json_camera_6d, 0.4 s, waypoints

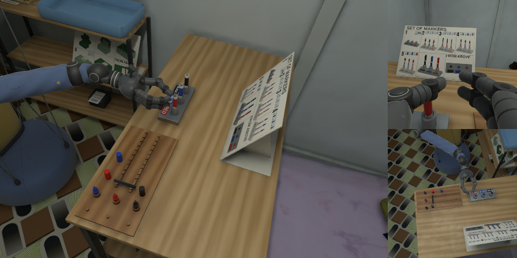R -102 -120 1061, 95 32 2, -24 74 -63, 20, tips 0 -22 176, 15 21 179, -15 20 178. Base. Camera 886, 8 -65 -76
{"arm": {"position": [-0.102, -0.120, 1.061], "rotation": [0.216, -0.592, -0.777, -0.239, 0.739, -0.630], "gripper": 0.020, "thumb": [0.000, -0.022, 0.176], "index": [0.015, 0.021, 0.179], "middle": [-0.015, 0.020, 0.178]}, "base": [0.000, 0.000, 0.000]}

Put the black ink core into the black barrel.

{"arm": {"position": [-0.140, -0.042, 1.013], "rotation": [0.609, -0.401, -0.684, -0.260, 0.714, -0.650], "gripper": 0.019, "thumb": [0.000, -0.021, 0.176], "index": [0.015, 0.021, 0.178], "middle": [-0.015, 0.020, 0.178]}, "base": [0.000, 0.000, 0.000]}
